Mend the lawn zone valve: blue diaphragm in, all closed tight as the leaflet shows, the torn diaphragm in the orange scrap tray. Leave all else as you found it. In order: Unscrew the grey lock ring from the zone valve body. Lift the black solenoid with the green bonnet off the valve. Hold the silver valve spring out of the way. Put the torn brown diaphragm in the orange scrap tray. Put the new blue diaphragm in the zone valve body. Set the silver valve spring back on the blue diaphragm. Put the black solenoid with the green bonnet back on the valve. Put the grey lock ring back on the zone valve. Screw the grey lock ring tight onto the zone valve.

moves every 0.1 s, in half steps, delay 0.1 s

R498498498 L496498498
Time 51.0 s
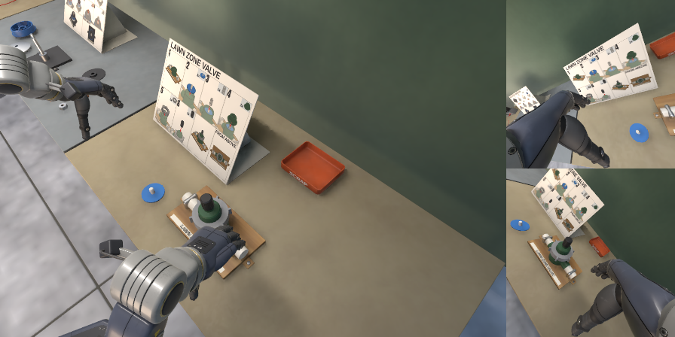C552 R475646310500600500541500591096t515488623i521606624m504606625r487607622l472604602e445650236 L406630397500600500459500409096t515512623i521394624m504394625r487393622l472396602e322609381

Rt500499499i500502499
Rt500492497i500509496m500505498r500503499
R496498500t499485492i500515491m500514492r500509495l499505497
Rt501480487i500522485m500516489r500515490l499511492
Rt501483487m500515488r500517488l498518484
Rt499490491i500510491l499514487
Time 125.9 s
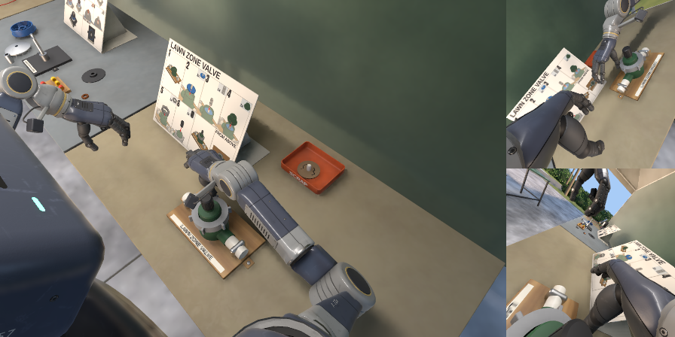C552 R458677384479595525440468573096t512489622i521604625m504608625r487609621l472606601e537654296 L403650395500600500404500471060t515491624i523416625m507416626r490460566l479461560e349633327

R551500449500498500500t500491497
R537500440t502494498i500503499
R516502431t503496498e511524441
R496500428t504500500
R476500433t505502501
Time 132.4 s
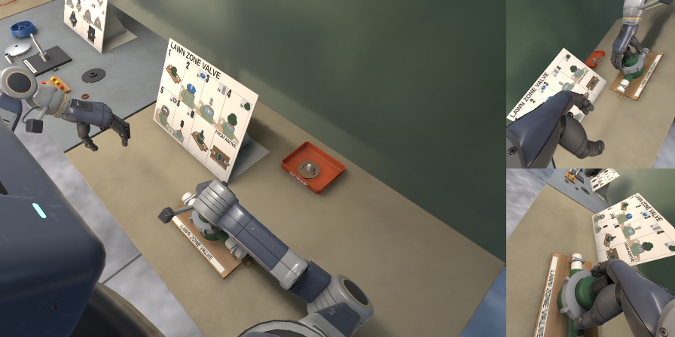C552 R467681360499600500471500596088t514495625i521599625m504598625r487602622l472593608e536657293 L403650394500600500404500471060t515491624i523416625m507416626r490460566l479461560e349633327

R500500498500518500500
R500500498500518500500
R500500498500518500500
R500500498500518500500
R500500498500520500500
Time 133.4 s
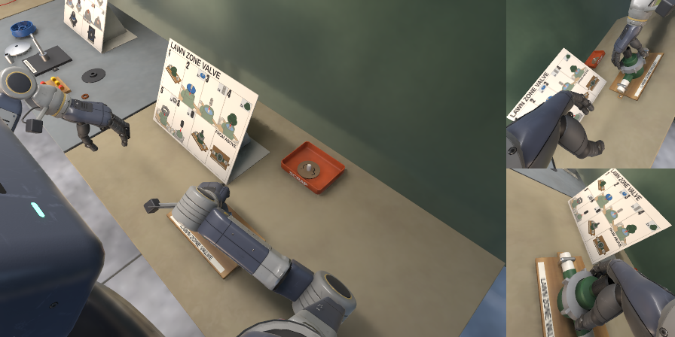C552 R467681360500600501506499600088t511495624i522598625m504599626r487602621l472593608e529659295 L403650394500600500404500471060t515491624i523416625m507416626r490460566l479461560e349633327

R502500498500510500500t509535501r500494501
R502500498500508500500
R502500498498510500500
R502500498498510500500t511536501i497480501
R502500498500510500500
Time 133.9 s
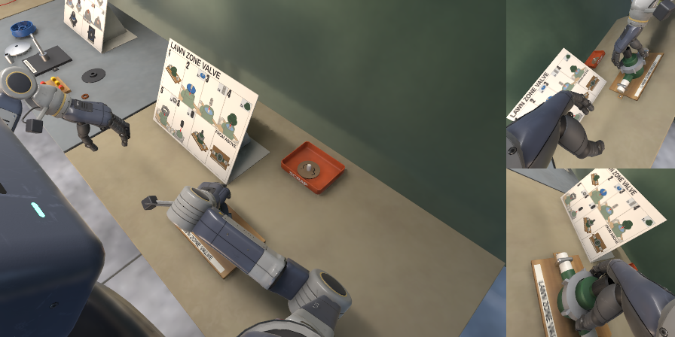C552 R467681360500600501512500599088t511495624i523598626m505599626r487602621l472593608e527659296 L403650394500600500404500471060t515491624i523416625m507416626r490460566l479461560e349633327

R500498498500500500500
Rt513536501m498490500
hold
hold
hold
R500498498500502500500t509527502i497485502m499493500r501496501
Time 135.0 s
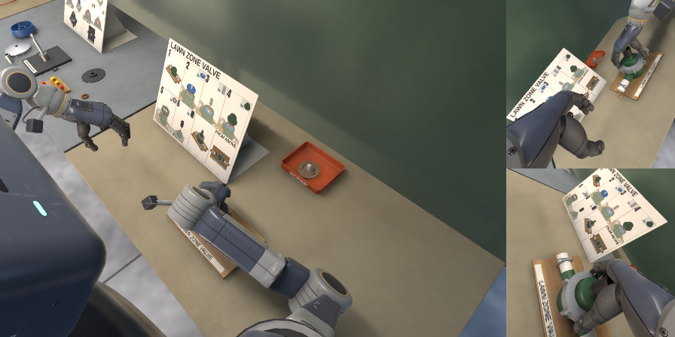C552 R466680360500600500511500599093t513492624i522600625m504600625r486603622l472594607e527659296 L403650395500600500404500471060t515491624i523416625m507416626r490460566l479461560e349633327

R502442498500500500500t501492497i499509497m500510498r501509497l500510495
R502426498t502493497r501506498
R502414498e494458546
R504408496t501498499l500504497e497452548
R522412493l500504497e504458538
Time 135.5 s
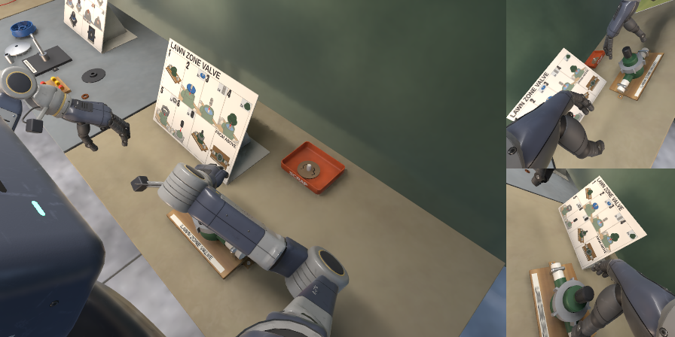C552 R467662360500600501511499599096t515485621i521610622m504610624r487611620l472605602e526652304 L403650395500600500404500471060t515491624i523416625m507416626r490460566l479461560e349633327

R543422488e515468521
R567440484500502500500e532482502
R581460482e543494486
R579474484500502500500e545500478
R569478486
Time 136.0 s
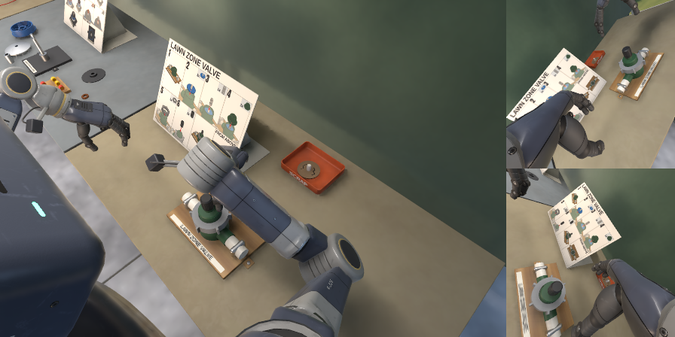C552 R482645357500600501512499599096t515484621i521610622m504610623r487611620l473605602e532645308 L403650394500600500404500471060t515491624i523416625m507416626r490460566l479461560e349633327

R549484487
R532490490
R516496495
hold
R502500498500502500500
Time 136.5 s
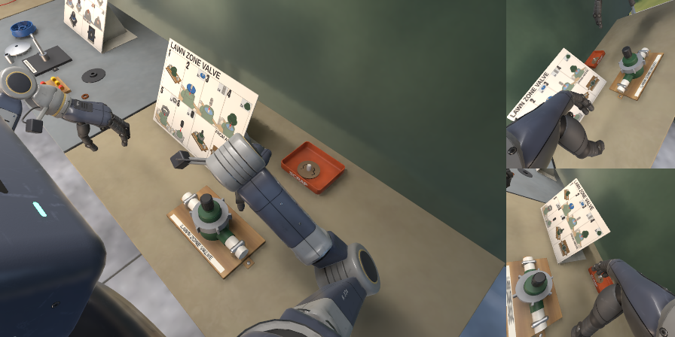C552 R492642356500600501512499599096t515484621i521610622m504610623r487611620l473605601e539645304 L403650394500600500404500471060t515491624i523416625m507416626r490460566l479461560e349633327

hold
R500498496
hold
Rl499504498
hold
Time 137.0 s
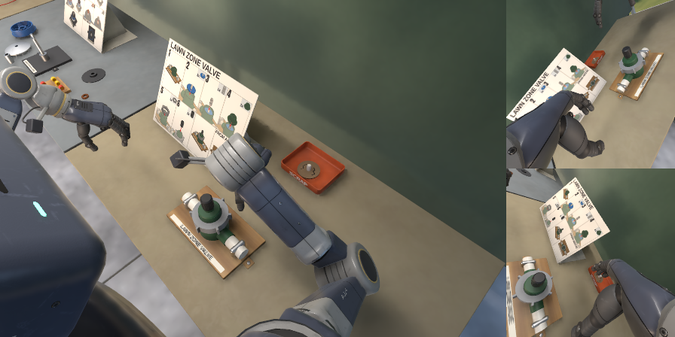C552 R492642356500600501513499599096t515484621i521610622m504610623r487611620l473606601e539645304 L403650394500600500404500471060t515491624i523416625m507416626r490460566l479461560e349633327

hold
Rl500500499
Rl500499500
hold
hold
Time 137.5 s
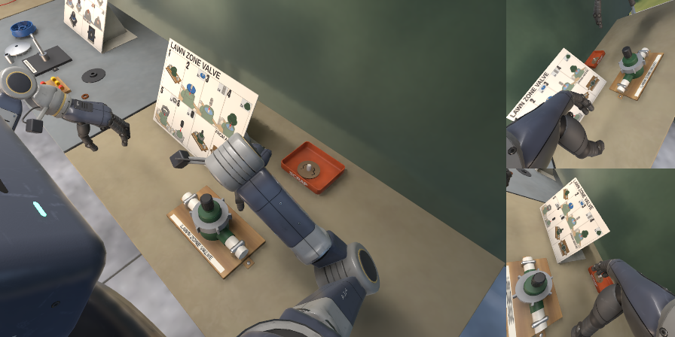C552 R492642356500600501513499599096t515484621i521610622m504610623r487611620l472608599e539645304 L403650394500600500404500471060t515491624i523416625m507416626r490460566l479461560e349633327

hold
hold
hold
hold
hold
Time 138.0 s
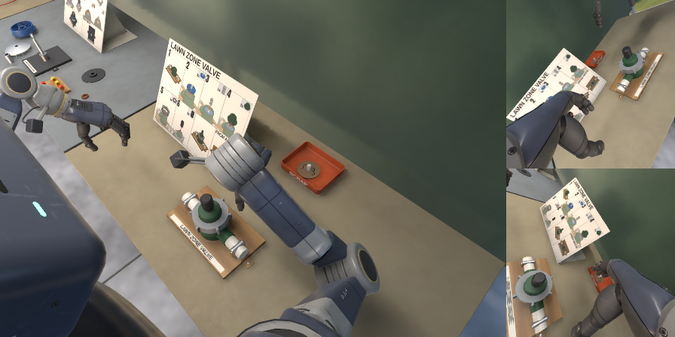C552 R492642356500600501513499599096t515484621i521610622m504610623r487611620l472608599e539645304 L403650394500600500404500471060t515491624i523416625m507416626r490460566l479461560e349633327

done
